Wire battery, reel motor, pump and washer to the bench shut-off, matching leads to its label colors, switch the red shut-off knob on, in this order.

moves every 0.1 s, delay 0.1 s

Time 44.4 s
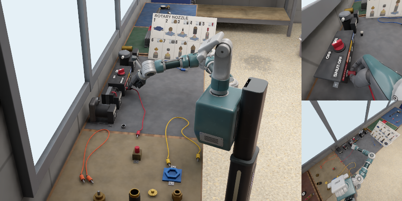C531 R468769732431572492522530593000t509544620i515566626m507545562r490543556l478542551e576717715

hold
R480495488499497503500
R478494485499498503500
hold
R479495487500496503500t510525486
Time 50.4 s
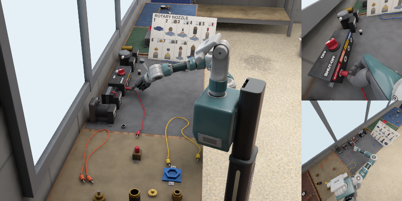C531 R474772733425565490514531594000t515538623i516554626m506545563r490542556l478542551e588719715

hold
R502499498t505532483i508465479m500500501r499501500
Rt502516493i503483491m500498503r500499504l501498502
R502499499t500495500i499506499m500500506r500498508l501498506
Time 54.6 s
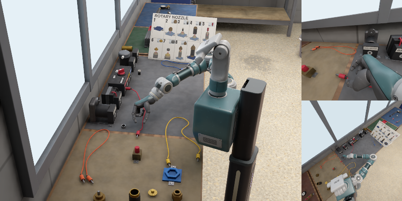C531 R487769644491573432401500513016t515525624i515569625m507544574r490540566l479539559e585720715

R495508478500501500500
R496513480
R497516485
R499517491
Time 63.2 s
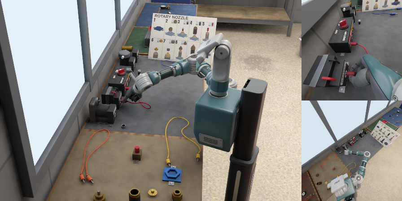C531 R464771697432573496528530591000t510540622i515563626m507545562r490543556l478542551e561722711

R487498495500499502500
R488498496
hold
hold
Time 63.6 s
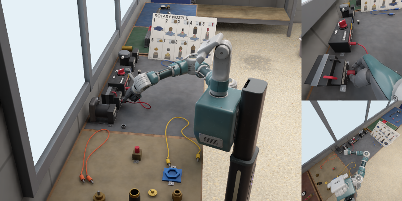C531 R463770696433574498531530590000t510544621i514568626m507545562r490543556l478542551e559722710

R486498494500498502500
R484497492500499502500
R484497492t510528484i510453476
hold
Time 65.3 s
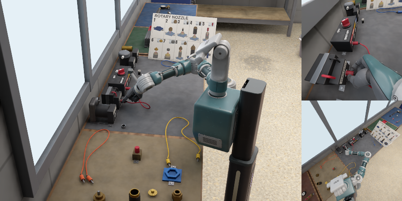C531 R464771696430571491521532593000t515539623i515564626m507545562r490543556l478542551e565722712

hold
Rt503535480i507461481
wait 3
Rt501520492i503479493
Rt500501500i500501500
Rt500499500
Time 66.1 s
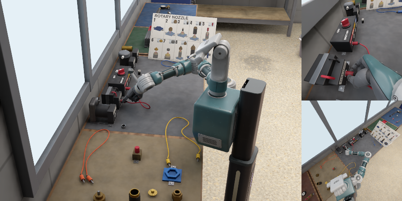C531 R464771697430571491521532593001t516538623i516562626m507545562r490543556l478542551e566722712

R503500501i500502500
R508491502t500501499i500503500
R515479501501499500500t499501499i499504500
R521464493501495500500t499493499i499507499m500499504r500498504l500499503
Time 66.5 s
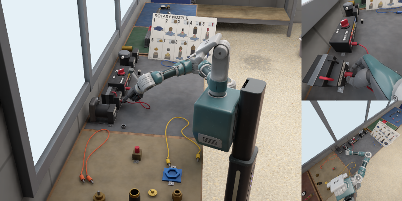C531 R465771698430571492521532592007t516533624i516564626m507545562r490543556l478542551e567722713

R522458481501488499500t499491500i499504499m500499506r500499503
R513465471503474498500i500501499m499500507r500498507l501498506
R501478465505461498500t500496501m499500506r500500504l500499503
R491487458506454499500m500500502r500500504l500500503
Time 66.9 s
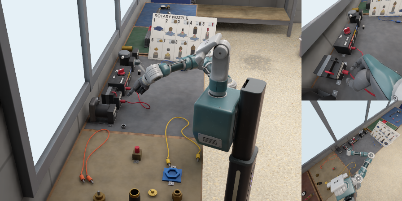C531 R473756692433572482506529595015t515527624i515570625m507544568r490542559l478540554e576717715

R486491451506454500500m500500502r500500502l500500502
R482494444506457501500m500500502r500500502
R479496440505460502500
R477497437504463502500m500500502r500500502l500500501
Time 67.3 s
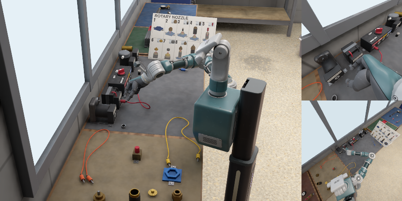C531 R469753673455576453449521583017t515525624i515569625m506544571r490541564l478540558e576717715

R475498436504466502500m500500502r500499501
R474499435504469503500r500499501
R474501434503470503500r500499501
R474502434502471503500m500500501l501499501
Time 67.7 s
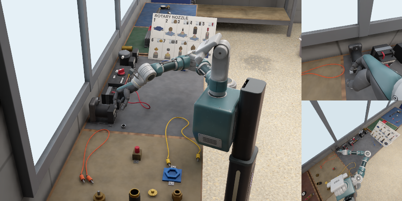C531 R460752647478578441416515551016t515525625i515569625m506544573r490541565l478540559e559718711

R474502434502472503500
R474503434502472504500
R474504433502472504500e449490465
R474505433501472504500e450494459
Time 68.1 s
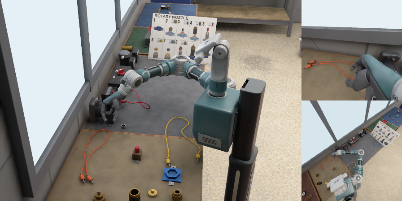C531 R450753621500579439402511515016t515525625i515569625m506543574r490540566l479539560e539721700

R473505434501472505500e452506453
R475509434500471504500e453522445
R475510435500471505500
R476513434500471505500e458518427
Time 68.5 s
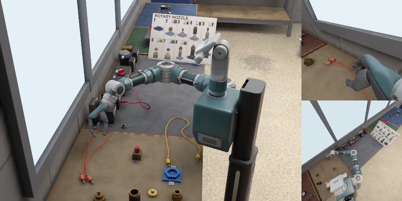C531 R441756595519580444403506476016t515525625i515569625m506543574r490540566l479539560e519722681

R478516434500474504500e464507421
R481518440500481503500e474500425
R486519450500490503500e482504436
R491517466500496502500e493507456
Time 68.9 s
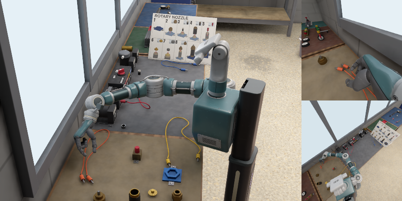C531 R433762569534581453417502444016t515525625i515569625m506543574r490540566l479539560e505726651

R496514479
R499508492
hold
hold
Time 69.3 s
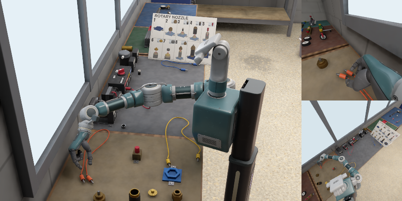C531 R430768559535582454420501440016t515525625i515569625m506543574r490540566l479539560e503728638

hold
hold
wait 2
R502499501
hold
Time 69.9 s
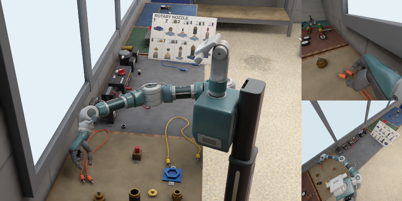C531 R430768559534582454419500441016t515525625i515569625m506543574r490540566l479539560e503728639

hold
hold
R506502495
R510505491
R513509488500501500500
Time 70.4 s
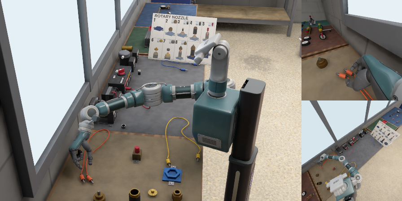C531 R431768559534582454419500441016t515525625i515569625m506543574r490540566l479539560e503728639

R513511488
R512515490
R509517493
R505517497500501500500
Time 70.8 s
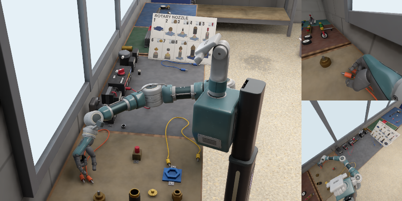C531 R435772554534582454419500441016t515525625i515569625m506543574r490540566l479539560e504731641

R502514498
R501510500
R502507500
hold
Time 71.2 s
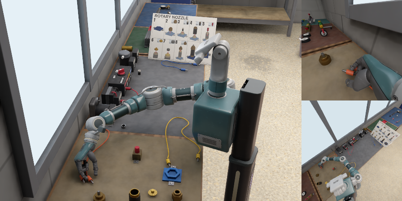C531 R436777553533582453418500442017t515525625i516570625m506543574r490540566l479539560e504734641

Ri499498500
Ri499497500
R502504501i499495500
hold
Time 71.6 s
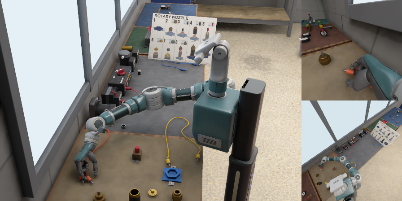C531 R436778553533582453418499442018t515525625i515572626m506544574r490540566l479539560e504735641

Ri499494500
R502504500t500504500i500497500
R499502498t500505500i500498499
R497500496t500505500
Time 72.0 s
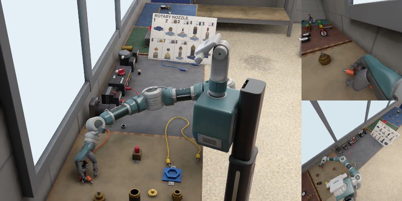C531 R436778553533582453418500442017t515526625i515571626m506544574r490540566l479539560e504735641

R497499496t500505500
R499499498t500504500
Rt500504500
Rt500505500
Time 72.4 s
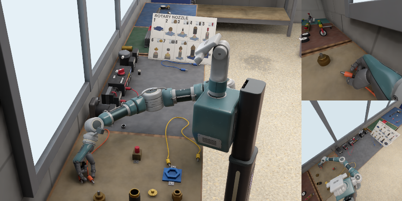C531 R435778552534582453418500442010t515532625i515568625m506544574r490540566l479539560e504735638

Rt500505500
Rt500505500i500501501
Rt499504498i500497499
R501500499t500512495i501487497m500500497r500500497l500501498
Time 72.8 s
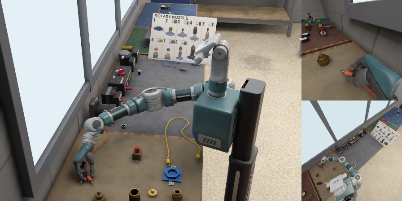C531 R434778552534582453418500442005t516536625i515569625m506544574r490540566l479539560e504734638

Rt502520491i503478493l501500497
Rt502521490i503478492m500500497r500500497
Rt502518492i503481494m500500497r500500497l501500497
Rt501519492i503480493m500500497r500500497
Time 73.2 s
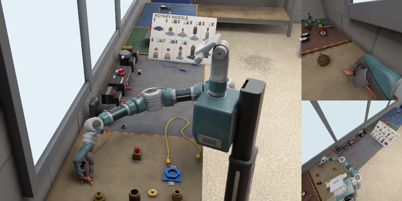C531 R434778552534582453418500442000t516541623i515564624m506544571r490540563l479539557e504734638

Rt501518492m500500497r500500497l500500498
Rt502521490i504477491m500500497r500500497l500500498
Rt502522490m500500497l500500498
Ri504477491m500500497r500501497l500501498
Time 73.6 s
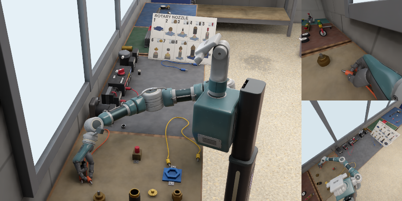C531 R434778552533582453418500442000t516541623i515564624m507544567r491540560l479539554e504734638

R501500500t502523489i505476490m500500497l500501498
R503491502e499492505
R504479506t502523489i503475490m500501498r499501499l500501499e500485513
R511468521500504500500e503478537
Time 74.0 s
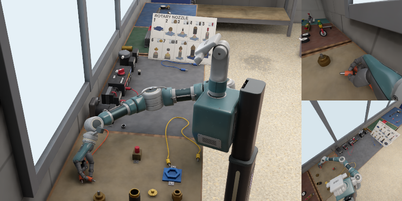C531 R435776553534582453418501442000t513543622i523562624m507544564r491541557l479540552e504734638

R519466538501509499500t508522490r499501499l500501499e510475558
R524472550501517498500e518463571
R526481551502525497500
R526490548502530496500t506525489i505475490r500502499e526434550
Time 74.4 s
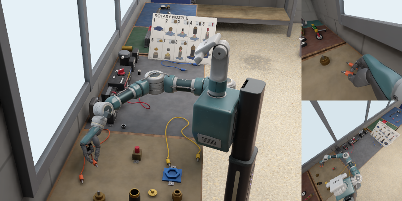C531 R441764568526582449410502456000t515542623i515563624m507545563r490542556l478542551e507722658

R524493542501530496500
R522496538500528495500e525451525
R523498539500530494500e525482530
R525499546499535494500t504523488i500473488e528500537
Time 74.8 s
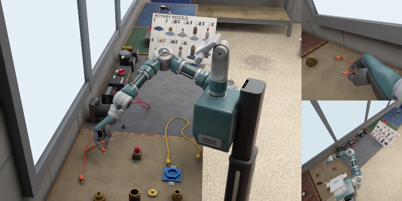C531 R449762585509582443400507495000t516543623i520564625m507545563r490543556l478542551e517698675

R527497553499540495500e529503535
R528498555498542495500e529500531
R527499555498542495500e526500525
R527502554497542495500e523501520
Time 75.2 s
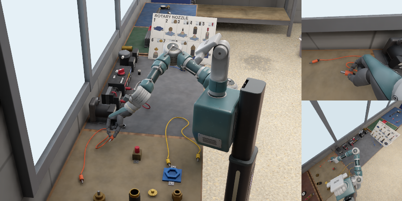C531 R459761606483580443413515546000t515543623i518563625m507545563r490543556l478542551e529697689

R526503554497542495500e521501518
R527505554496542495500t506523489i502474489e519503515
R526506555496542496500e518504514
R526508554496542497500e518518517
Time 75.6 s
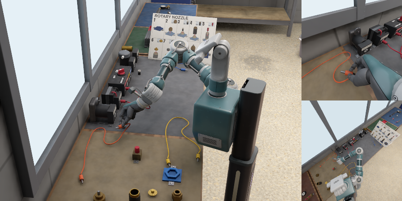C531 R468762629458579455452523585000t516543623i518563625m507545563r490543556l478542551e538698697

R525511554496540497500e519539519
R523514553495537498500e524557522
R515516550496530499500
R498517540498519499500
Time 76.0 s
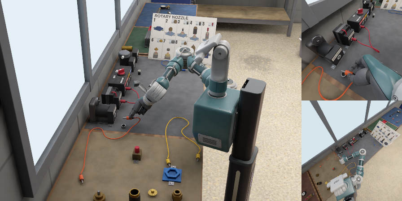C531 R476765648443578473495529596000t517542623i518563625m507545563r490543556l478542551e546710705

R482514527500509499500e506526503
R477508514
R483503505500501500500
R492499500
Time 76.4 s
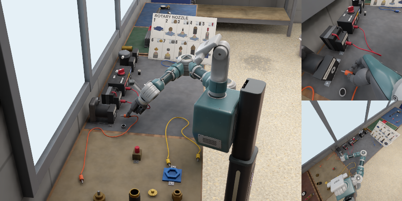C531 R470771662440578482513531594000t517542623i518563625m507545563r490543556l478542551e550722707

hold
hold
hold
hold
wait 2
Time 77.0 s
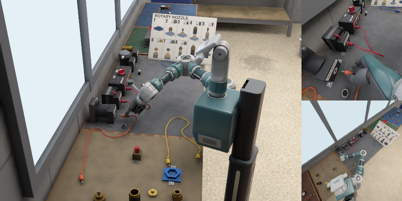C531 R469771662440578482513531594000t517542623i518563625m507545563r490543556l478542551e549722706

R499500498
hold
hold
R501499498t505523489
hold
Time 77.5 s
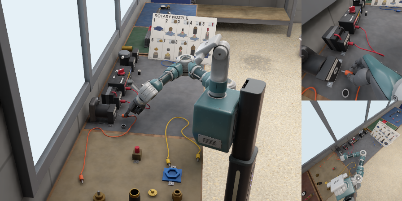C531 R469771662440578482513531594000t517542623i518563625m507545563r490543556l478542551e548722706

hold
hold
hold
hold
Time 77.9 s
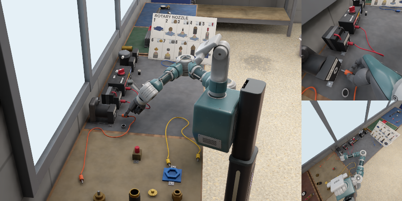C531 R469771662440578482513531594000t519542623i518563625m507545563r490543556l478542551e548722706

R501499497500498501500
R502498496500496502500
R500498496
R496499499
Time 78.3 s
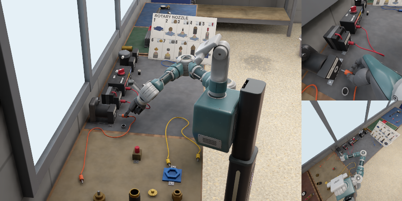C531 R469771661439577481510532594000t519542623i518563625m507545563r490543556l478542551e549722706

R493499499
R492499500
R493498499
R494498499
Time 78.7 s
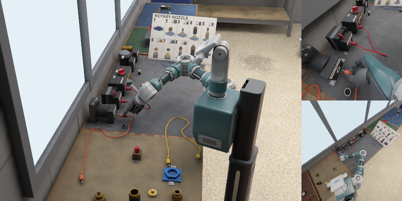C531 R467771661439577480509532594000t519542623i518563625m507545563r490543556l478542551e548722706

R496498498
hold
hold
hold
R499499499500501500500t503531483i504467483
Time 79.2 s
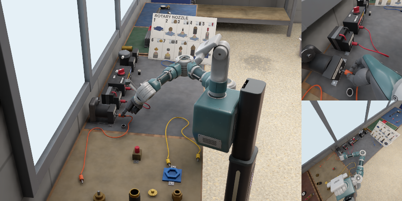C531 R465770661439577480509532594000t519542623i518563625m507545563r490543556l478542551e547722705

R497498499t503532482i505465481
R495498499
R495499499t504532481
R496500499500501500500
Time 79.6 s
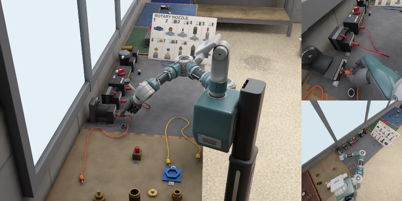C531 R464770661439577480510532594000t519543623i516562624m507545563r490543556l478542551e546722705

R496500499
R495500499500501499500
R494500500
R493500500501502500500e494495497
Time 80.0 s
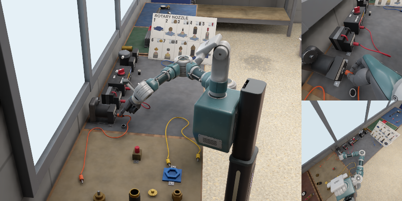C531 R463770661439577481511532594000t518543623i515563624m507545563r490543556l478542551e545722704

R493500499501502500500e495496497
R494500498
Rt504532482
hold
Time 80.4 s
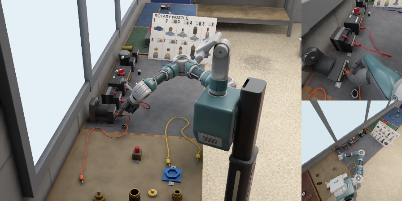C531 R461769661440578483513531594000t517543623i515563625m507545563r490543556l478542551e543721703

hold
hold
R495498498500501500500
R493497498500502500500
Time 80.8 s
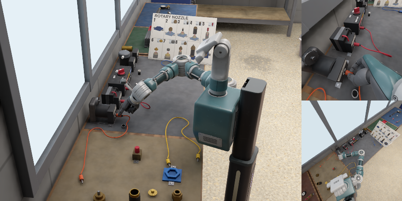C531 R461770661440578483513531594000t517543623i515563625m507545563r490543556l478542551e543721703

R494498498500502500500
hold
R495499498
hold
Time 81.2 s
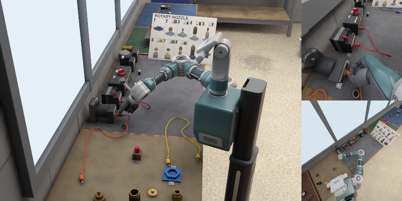C531 R460769661440578484516531594000t515543623i515563625m507545563r490543556l478542551e542721702

hold
R500502500500496502500t503517493i503480493
R504504501500493503500t501500500i500499500
R505504501500494502500t500499500i500501500
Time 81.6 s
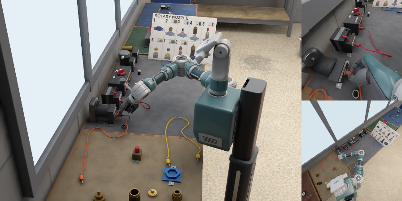C531 R460769661440578484514531594000t515543623i515563625m507545563r490543556l478542551e542721702

R503502499500497501500i500502500
Rt499499499i500502499
Ri500502500
hold
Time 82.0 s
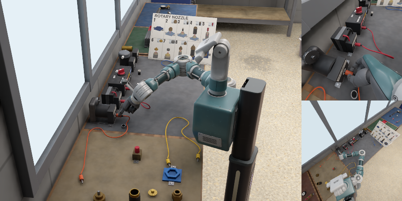C531 R461770662439577480509531595000t516540623i515566625m507545563r490543556l478542551e545721704

R502501499
R506501499501503504500t499500500i500499500e505509502
R509502500501505508500i500498500e507513502
R510505500501506509500i500496500e508518502
R509508500501505507500t498501499i500496500e508522501
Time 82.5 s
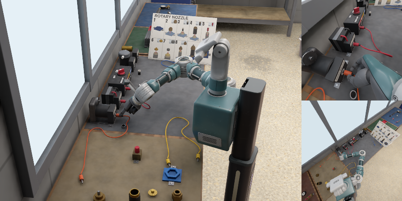C531 R463771662435574483510531594002t516538623i515566625m507545563r490543556l478542551e547724705

R506507500i500496500
R504504500501502501500t495503498
Rt493505498
R502503499t492507498
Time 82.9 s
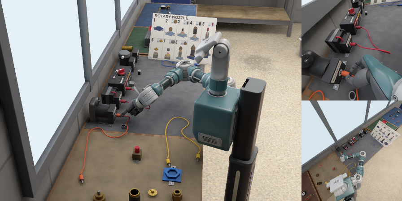C531 R464772662429569487513531594004t520535624i515562625m507545563r490543556l478542551e549729705

Rt491507498
Rt495497501i501496501m499499511r500497510l501497509
R503503499t496496501e503507501
R502501499i500495500r500498509e503509500
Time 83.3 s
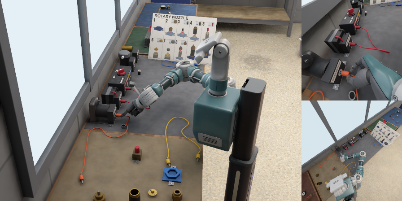C531 R465772662429569487513531594002t514536623i515562625m507544565r490542557l478541552e549730705

Ri501493499e503509500
R500498498t501499500i501493500
Ri501495500
R500498499t501505499i500496499
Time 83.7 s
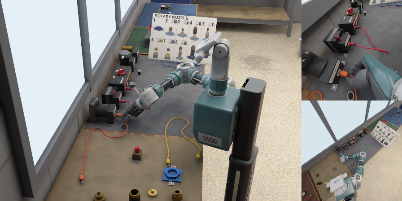C531 R466773662429570487513531594002t514532625i517555626m506544574r490540566l479539560e549733705

R498498499t501517495i502486493m501500498r500500498l500501498
R496498498t503531488i505473485m501500497r500500497l501500497
R494498498t503526490i505476488
R491497498t504526489i505475487m500500497r500500497l501501497
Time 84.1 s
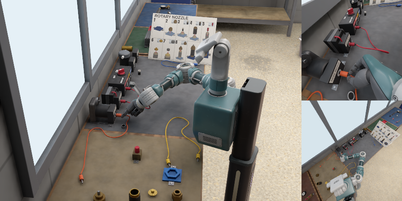C531 R465772662430570487513531594000t515535624i516553625m506544573r490540565l479539559e549733705

R489497497t504529487i506471484m500500497r500500497l501500497
R488497497t505532485i507467481m500500497
R487497497t506535482i508464478m500500497r500500497l500500498
R487497497t507536480i509462476m500500497l500500498
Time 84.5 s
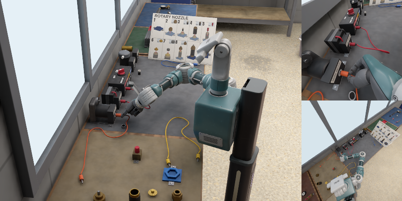C531 R464772662430571488514531594000t513538623i516554626m507544569r490540561l479539555e548733704

Rt507536480i509461475m500500497r500501497
Rm500500497l500501498
hold
Rm500501498r500501498
